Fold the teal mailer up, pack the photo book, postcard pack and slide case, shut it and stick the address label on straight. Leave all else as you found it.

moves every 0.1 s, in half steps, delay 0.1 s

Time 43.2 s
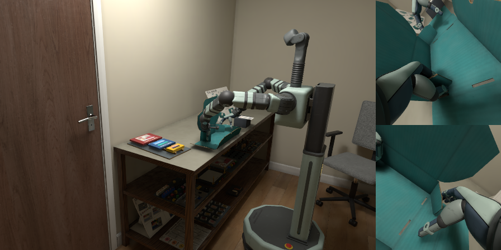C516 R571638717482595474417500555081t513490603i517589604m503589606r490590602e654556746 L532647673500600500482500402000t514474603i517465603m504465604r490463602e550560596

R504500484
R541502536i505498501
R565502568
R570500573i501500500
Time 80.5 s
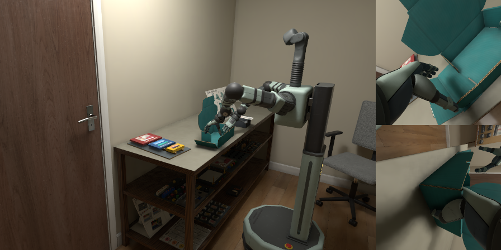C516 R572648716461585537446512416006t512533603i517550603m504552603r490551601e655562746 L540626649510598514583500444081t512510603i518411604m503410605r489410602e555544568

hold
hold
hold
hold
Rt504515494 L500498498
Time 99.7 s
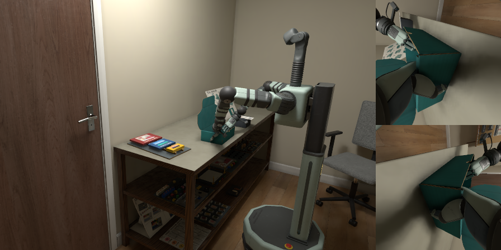C516 R573648716461584537446512417006t513532603i517549603m504552603r490549601e655562746 L539645667449584516454489412004t513469603i517453604m504452603r490452602e550553587

L496516499t502482492i501508497m500502499r500501500
Lt501494498i501503499m500501500
L497518497t500499500i499500500m500499500r500499500
L495522497t501500500i499499500
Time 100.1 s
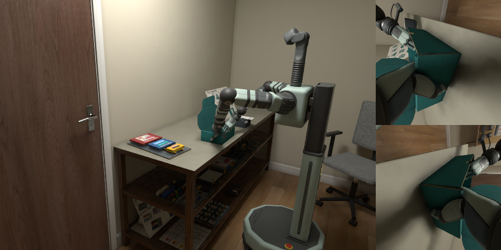C516 R573648716461584537446512417006t513532603i517549603m504552603r490549601e655562746 L539645667450584519454493411005t512470604i517454603m504453603r490453602e550554586

L495524497t501499500i499498500m500499500r500498500
L495522495t501499499i500498500m500498500r500498500
Lt501500499i500497500m500497500r500497500
Li500498500m500498500
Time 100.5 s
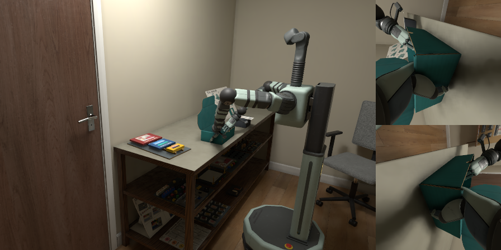C516 R573648716461584537446512417006t513532603i517549603m504552603r490549601e655563746 L539646667451585519454493411009t512473604i516452603m504451603r490451602e550554587

Li501500500
L495520495502502502500i500501500
hold
hold
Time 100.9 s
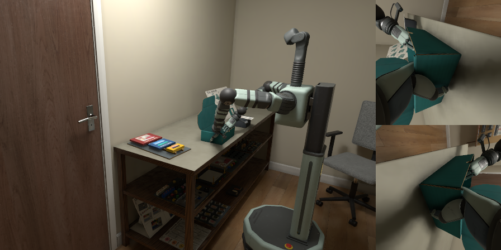C516 R573648716461584537446512417006t513532603i517549603m504552603r490549601e655563746 L539646668451585519454493412012t512474603i517450603m504449603r490449602e550554587

R498500500500500500500
Lt501498499
R498502500t503514494
L495520493t501497499
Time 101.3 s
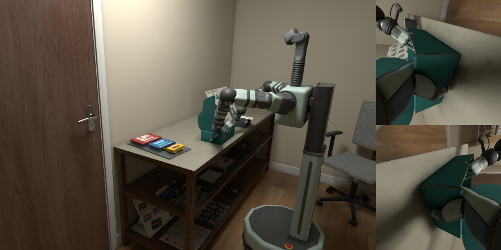C516 R572648716462585537446512417006t513532603i517549603m504552603r490549601e654562746 L539646668451585519454493412012t513474603i516451603m504449603r490449602e550554586

hold
R498500498500500500500
Rt502514495 Lt500497499
Lt500496499
hold
Rt501511496i500494497r500499500 Lt501497500r500499500
Rt500504499i500498499
Rt500499500i500501500r500501500 Lt501496499
Rm500501500
Ri500501500m500502500r500501500 L495520493
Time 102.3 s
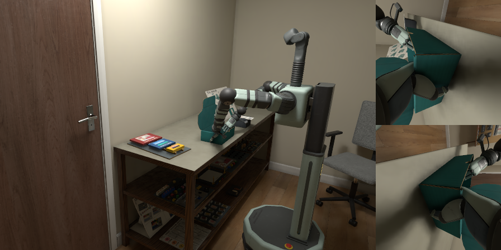C516 R572648716461585537446512417009t513530604i518550603m504552603r490550601e654562746 L539646668451585519454493412011t512474603i516451603m504449603r490448602e550554586

Rt500500499i500501500r500502500 Lt501496499
R500496500i500501500m500502500 L497514493t501497499i500498500m500498500r500499500
R500472498504500501500t500497499i500504500m500503500r500504500 L499482494t501501500i501494501m500495501r500494500
R501444496t500498500i500502500m500501500r500502500 L499444496502500502500r500496500
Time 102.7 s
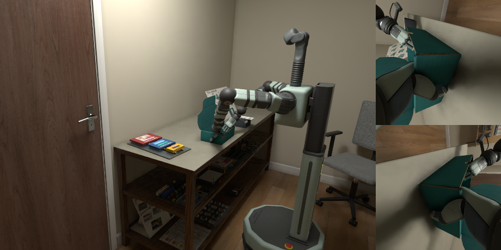C516 R573647716462585537446512417012t513529603i518552604m504554603r490551601e655562746 L539646667451585519454493412011t513473603i516450603m504449603r490447602e550554586

R502422490504500501500t500492501i500506501m500505501r500507500 L502412500t500507501i501492501m500493501r500493500
R509412488502502500500t500491501i500506501m500505501r500507501 L511402498502500500500t500508501i501493501m500494501
R525412489t500492501i500506501m500505502e528454502 L520410486t499507501e517450463
R544418496500502498500t500496501i500502501m500502502e546458506 L525422473500498500500i500498501e519460453
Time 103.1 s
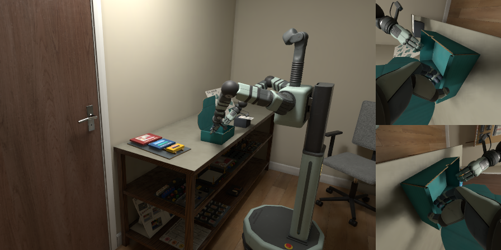C516 R573630714461583539445513417025t513521604i518558604m504559604r490559602e657552747 L540629667451585519454493412026t513479604i517441605m504441604r490440602e552544582

R561432512502504492500t500497501i500502501m500501501r500502500e558462507 L522440466501492496500t500504501i500497501m500497501r500498501
R571450532501508488500t500498500i500502500m499501500r500503500 L516454465502484492500t500502500i500498500
R578470555500514482500i500502500 L513468462501476486500t500504500i500496499m500496500r500496500
R585484570501518478500i500501500r500501500 L509476459502470484500t500501500i500500499m500499500r500499500
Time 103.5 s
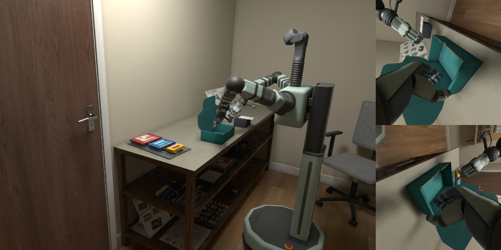C516 R586617719468585541443517420031t512517605i518561605m503561605r490562602e670544748 L544617659453587516461496408033t513483604i518438606m504438605r490438602e557537571

R588488575501520476500t500499500i500502500m500502500r500501500 L506482456502468482500t500504500i500497500m500497500r500496500
R587488577502520474500t500498500r500501500 L503488458502468482500t500502500m500499500r500498500
R585488577500520473500 L503490460502468482500t500505500i500495500m500495500r500495500
R585488579501520476500t500498500i500501500m500501500r500502500e549508499 L501490461502466482500t500501500i500499500m500499500r500499500
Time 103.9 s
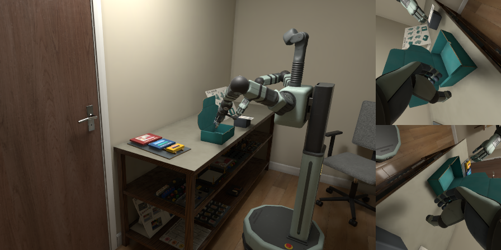C516 R605615735490589545436529429034t512516604i518563605m503563605r490563602e685542748 L545614650462592508483502401039t512486604i518435605m504435605r490434602e560536562

R587490579501518476500m500501500r500501500 L501492461502466482500t500504500i500496500m500496500r500497500
R587490579502518474500i500501500m500502500r500502500 L503492460502468482500t500501500i500499500m500499500r500499500
R585490577502520474500t500499500i500501500m500501500r500501500 L503490460502468484500t500505500i500495500m500495500r500496500
R585488579501520476500t500498500i500502500m500501500r500501500e518490492 L501490459502468482500t500501500i500499500m500499500r500499500
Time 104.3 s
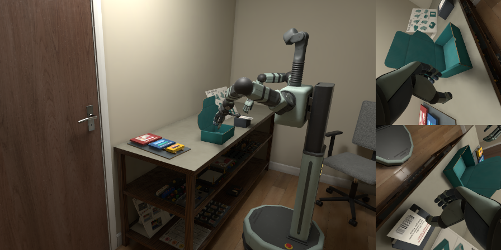C516 R621613750509589546433539437036t512515604i518563605m503564605r490564602e695544748 L546612643473596503505504400045t512489604i518432605m504432605r490432602e563536554

R585490579501518476500r500501500e511472488 L501492459502468482500t500504500i500496500m500496500r500496500
R583490578502518474500m500501500e501456486 L501490461502468482500t500501500i500499500m500499500r500499500
R581488578502518474500m500501500r500501500e485446484 L503490462502468484500t500505500i500496500m500496500r500495500
R582490580502520474500t501499500i500501500m500502500r500501500e479444483 L501492459502466482500t500501500i500499500m500499500r500499500
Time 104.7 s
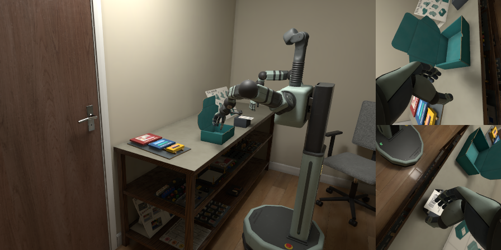C516 R640610767530585543433551446039t512513604i518565605m503565605r489566602e699539746 L547611635485599500529504404051t512492605i518429605m504429605r489429602e567538547

R584490581503520476500r500501500e471450485 L501492457502466482500t500504500i500496500m500496500r500496500
R577490575503518478500e463462490 L503492462502470484500t500506500i500494500m500494500r500494500
R549492546501510486500e470480495 L501494476502482490500
R519496517501504494500
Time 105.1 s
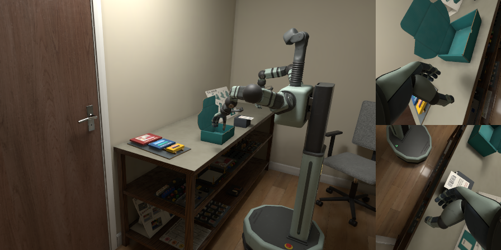C516 R659607785552577538437564457041t513513604i518566605m503567605r489566602e694529742 L547609626499600500552501415061t512497605i518423605m504424605r489423602e571542540

hold
hold
hold
B500504500
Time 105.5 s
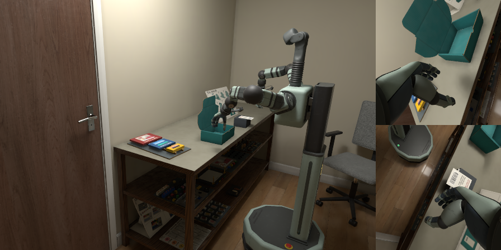C516 R660607786553576538437565458041t513513604i518566605m503567605r489566602e693529742 L547609626500600500553500415066t512500605i518422605m504422605r489421602e572543539

B501510500
B501518501
B501525501
B501532501
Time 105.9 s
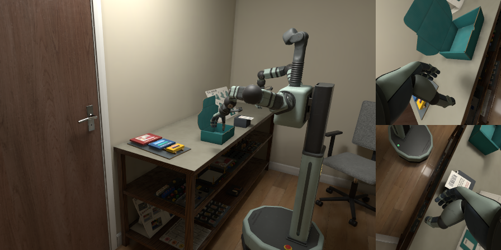C516 R657607782553576538437565457041t513513604i518566605m503567605r489566602e690529739 L545609622500600500553500415066t512500605i518422605m504422605r489421602e569543536

B502538501
B503545502
B503551502
B503556502
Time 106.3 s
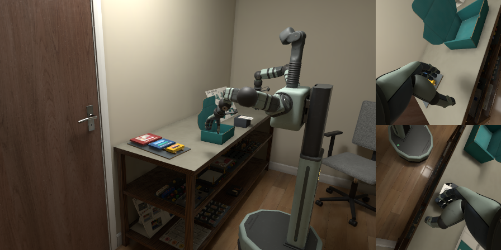C516 R646607768553576538437565457041t513513604i518566605m503567605r489566602e681528726 L534609607500600500554500416066t512500605i518422605m504422605r489421602e561543523

B503560502
L501500494 B503564503
B503568503
R501498496 B504570503
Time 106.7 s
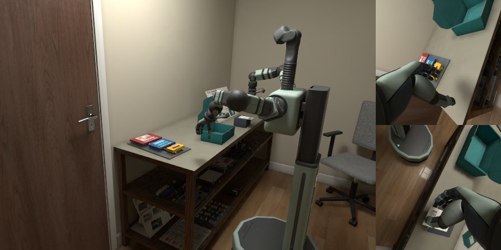C516 R630607747552576539438565457041t513513604i518566605m503567605r489566602e665529706 L519609585500600500554500416066t512500605i518422605m504422605r489421602e546543502

B504572503
B504573503
B504573502
B504573502
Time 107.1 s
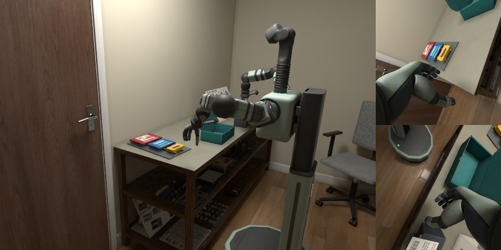C516 R610607721552576539438565456041t513513604i518566605m503567605r489566602e647529681 L501609559500600500555500416066t512500605i518422605m504422605r489421602e530543476

B504572503
B503569503
B503566503
B503563502
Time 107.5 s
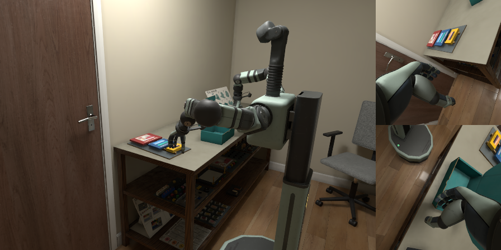C516 R592607696552576540438565456041t513513604i518566605m503567605r489566602e628529656 L484609533500600501555500417066t512500605i518422605m504422605r489421602e513543450

B504559502
B503554502
B503549502
B502544502
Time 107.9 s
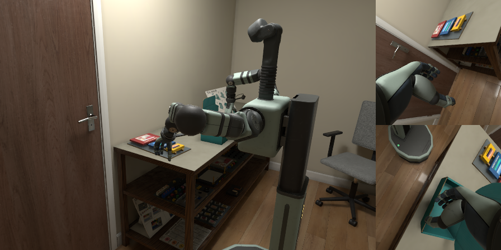C516 R577607676552576540439565456041t513513604i518566605m503567605r489567602e613529636 L470609512500600501556500417066t512500605i518422605m504422605r489421602e499543429

B502538501
B501531501
B501523501
B501515501
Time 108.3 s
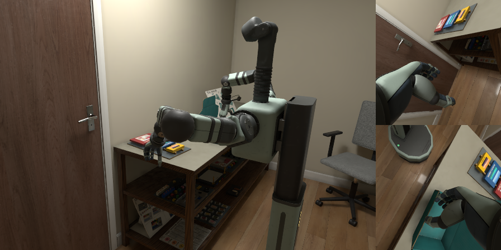C516 R568607663552576540439565456041t513513604i518566605m503567605r489567602e604529622 L462609498500600501556501417066t512500605i518422605m504422605r489421602e490543414

B501508500
B502506501
B508513504
B515525509
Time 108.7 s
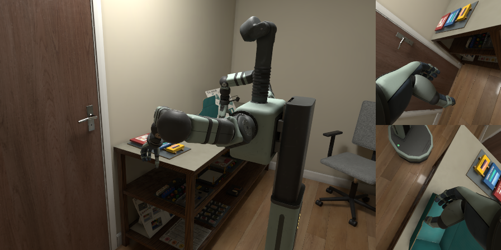C516 R566607660551576540439565455041t513513604i518566605m503567605r489567602e600529618 L460609496500600500557500418066t512500605i518422605m504422605r489421602e488543410

B523538513
B527547515
B530551516
B529549516
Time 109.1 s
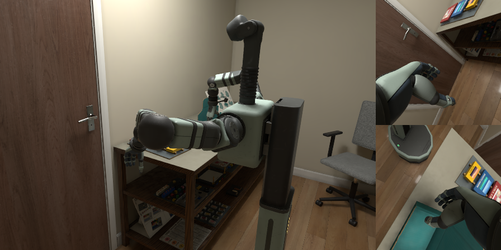C516 R542607650550576542441565453041t513513604i518566605m503567605r489567602e581528611 L442609481500600500560500420066t512500605i518422605m504422605r489421602e476544399

B526543514
B519533511
B512520507
B506509504
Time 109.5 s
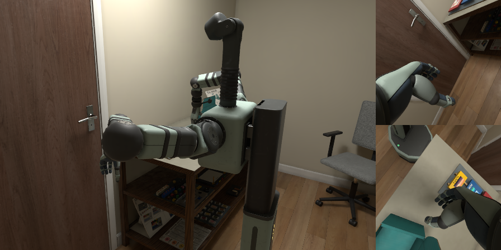C516 R520607639549575544443566451041t513513604i518566605m503567605r489567602e559529600 L427609467500600501563500422066t512500605i518422605m504422605r489421602e462543384

B510506505
B522511509
B535519515
B543525519
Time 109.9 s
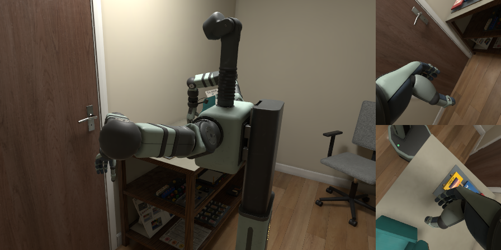C516 R511607638546576545443564449041t513513604i518566605m503567605r489567602e550529599 L421607464499600500564501423066t512500605i518422605m504422605r489421602e457543382

B547527520
B545526519
B537521516
B524514511
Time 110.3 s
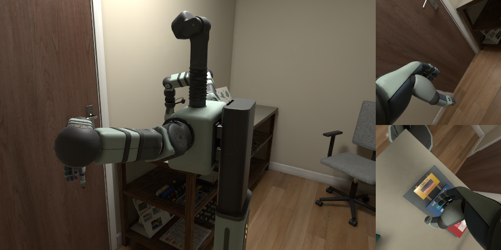C516 R476607633545575548447566446041t513513604i518566605m503567605r489567602e521528597 L397610454500600500569500427066t512500605i518422605m504422605r489421602e441543375

B511505505
B509500504
B519499507
B532500512
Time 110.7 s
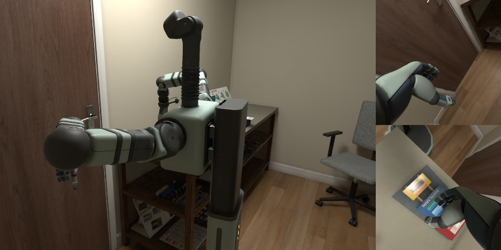C516 R469606632543576549447565445041t513513604i518566605m503567605r489567602e511529597 L393608452499600501570501429066t512500605i518422605m504422605r489421602e435543372

B542500515
B546500517
B543500516
B533500513
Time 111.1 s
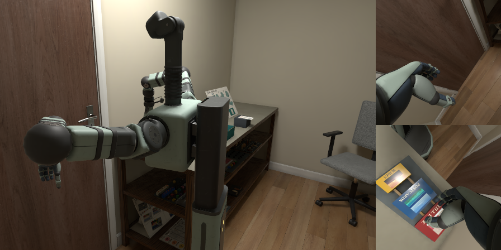C516 R443608637542576550450565443041t513513604i518566605m503567605r489567602e490529602 L376609453500600500573500432066t512500605i518422605m504422605r489421602e424543376

B520499508
hold
hold
hold
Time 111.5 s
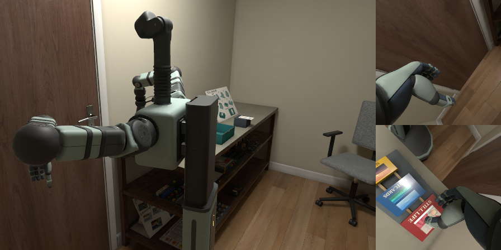C516 R434607638540576551451565442041t513513604i518566605m503567605r489567602e479529606 L370609453500600500575500433066t512500605i518422605m504422605r489421602e418544376

hold
hold
hold
hold
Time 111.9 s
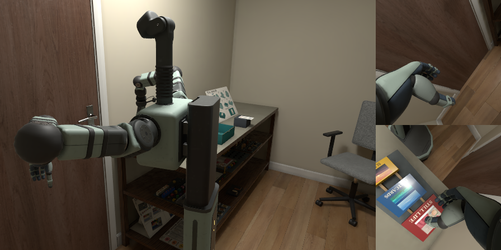C516 R434607638540576551451565442041t513513604i518566605m503567605r489567602e478529605 L370609453500600500574500433066t512500605i518422605m504422605r489421602e418543377

hold
hold
hold
R476516505
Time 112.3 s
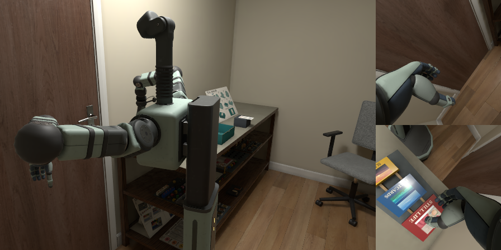C516 R435607638540576551451565442041t513513604i518566605m503567605r489567602e478529605 L371609453500600500574501433066t512500605i518422605m504422605r489421602e418543377

R452534512498498500500
R442542513
R442540513
R445540514500498500500
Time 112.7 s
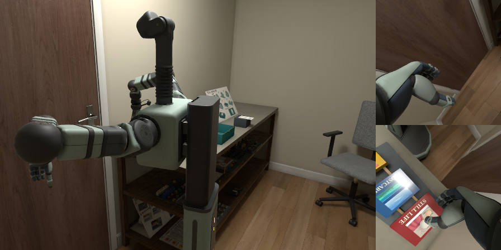C516 R425614641540576551452565441041t513513604i518566605m503567605r489567602e468531605 L370609453500600500574500433066t512500605i518422605m504422605r489421602e418543377

R450536513
R468524507500498502500
hold
hold
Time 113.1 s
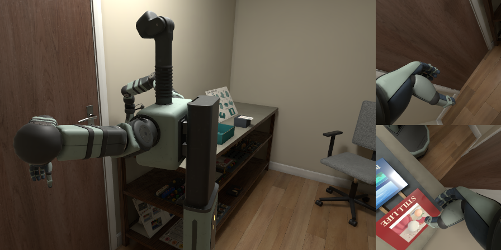C516 R415621643540576551453565440041t513513604i518566605m503567605r489567602e455536602 L370609453500600500574500433066t512500605i518422605m504422605r489421602e418543377

hold
hold
R500532498498500502500
R498566498495500503500
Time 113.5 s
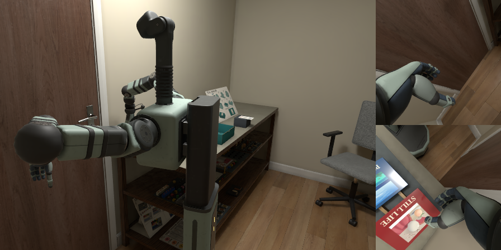C516 R415621643539577551453564440041t513513604i518566605m503567605r489567602e455536602 L371609453500600500574501433066t512500605i518422605m504422605r489421602e418543377

R500580500
R502570500
R506556501500500502500
R507542504
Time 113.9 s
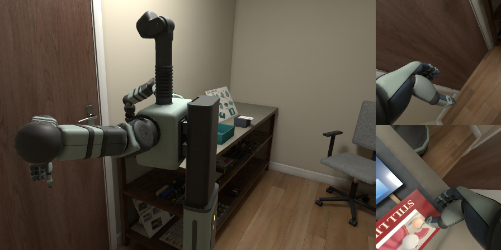C516 R415637643538578549452562438041t513513604i518566605m503567605r489567602e453545604 L371609453500600500574500433066t512500605i518422605m504422605r489421602e418543377

R508532508
R510522510
R511512513502500498500
R515504516508500494500
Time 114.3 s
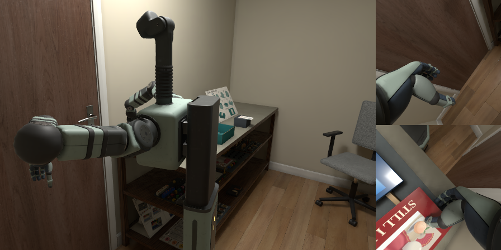C516 R416643644538579549452562438040t513513604i518565605m503565605r489567602e452549605 L371609453500600500574501433066t512500605i518422605m504422605r489421602e418543377

R515502514515500487500i500502501m500502501e483506492
R510500509522500483500i500503501e473504486
R511502507528502478500i500501500e462508479
R512502509528502478500t500502500i500498500r500498500e455506473
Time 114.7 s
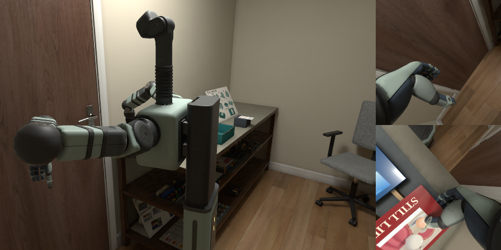C516 R417642646544569558457572446042t513513604i518567606m503567605r489567602e449550604 L371609453500600501575501433066t512500605i518422605m504422605r489421602e418543377

R514504511523502481500i500498500e464510478
R516506512518500484500t500508499i500496499m500499500r500495500
R513506507519500482500t500513498i500493499m500498500r500495500
R508504500523502479500t500512498i500493499m500499500
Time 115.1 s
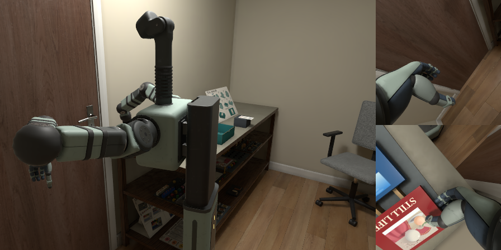C516 R418641647550556566465583456037t513515604i518564605m503564604r489564602e443550600 L370609453500600501575500433066t512500605i518422605m504422605r489421602e418543377

R503498495530502476500t501513497i500492499m501497500r500496500
R501492494530502474500t501507499r500496500
R503490497526500477500t500500501i500498500r500496500
R501492496518500484500t499498501i500499500r500497500
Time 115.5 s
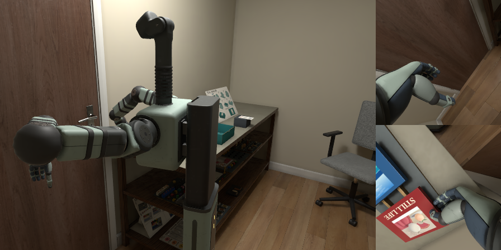C516 R418640646559532575480595475016t514530602i518556604m504560604r489558602e433555592 L370609453500600500574500433066t512500605i518422605m504422605r489421602e418543377

R501494496510500492500t500499500i500499500m500499500
R502496498t500502500i500497500
R502494498t500503499m500499500
Rt500504499i500496499m500499500
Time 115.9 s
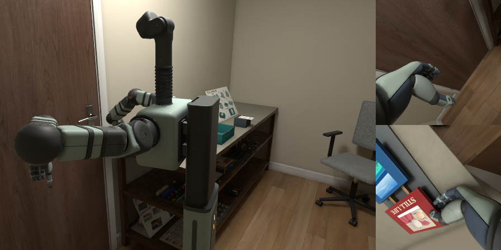C516 R418639646560524576485597481016t513529602i518556605m504559604r490556602e429558588 L371609453500600500574500433066t512500605i518422605m504422605r489421602e418543377

Rt500504499m500499500
Rt500504499i500497499m500498500
Rt500501500i500499500m500499500
Rt500502500i500497500m500497500r500498500
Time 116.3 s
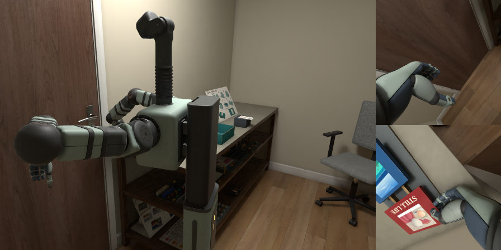C516 R418639646560524577485597481009t514533601i518553604m504557604r490556602e429557588 L371609453500600500574500433066t512500605i518422605m504422605r489421602e418543377

Rt500502500i500497500m500497500r500496500
Rt499492503i500503501m499501501r500499500
Rt499495503i500501501m499499501r500497500
Rt499497502i500499501m500497501r500496500
Rt500502501i500498501
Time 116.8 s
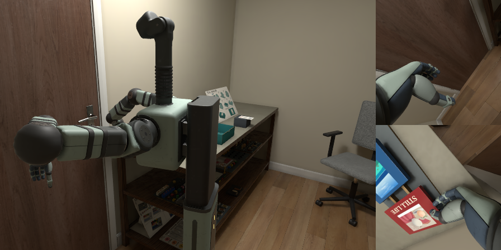C516 R418639646560524577485597481013t513529604i518553605m503556605r490553602e429557588 L371609453500600500574500433066t512500605i518422605m504422605r489421602e418543377

Rt500504500i500497500m500495500r500495500
Ri500496500m500495500r500495500
Rt500504500i500495500m500495500r500495500
Rt500504500i500496500m500495500r500495500
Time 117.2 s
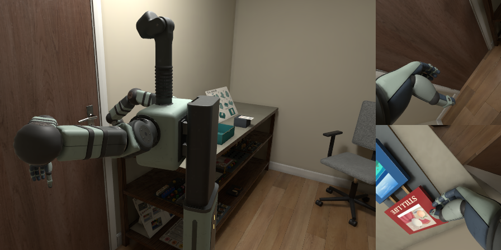C516 R418639646560524577485597481006t513532604i518549605m503551605r489548602e429557588 L371609453500600500574500433066t512500605i518422605m504422605r489421602e418543377

Ri500495500m500495500r500496500
Rt500499500i500498500m500499500r500503500
R499492496492502508500t500492500i500505500m500505500r500508500
R494486492480506518500t500498500i500502500m500500499r500503500
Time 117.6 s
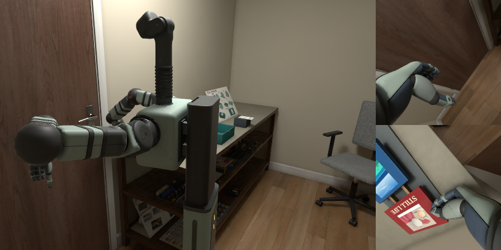C516 R418639646560524577485597481000t513535604i518545606m503545605r489543602e429557588 L371609453500600500574500433066t512500605i518422605m504422605r489421602e418543377

R494482492472508522500t500497500i500504500m500502500r500503500
R499482496472506524500t500499500i500501500
R504482501472504524500t500495500i500504500m500505500r500505500
R509484506472502524500t500499500i500501500m500501500r500501500
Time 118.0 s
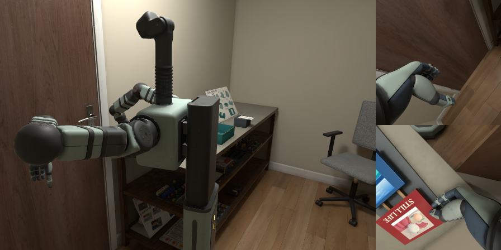C516 R417636644558545568471589466005t513531604i518548605m503548605r489549602e436550594 L371609453500600500574500433066t512500605i518422605m504422605r489421602e418543377

R510486510471500526500t500497500i500503500m500503500r500503500
R512486511471498526500t500499500i500501500m500501500r500501500
R514492511474500525500t500496500i500504500m500504500r500504500
R512502511477500521500t500493500i500507500m500507500r500507500
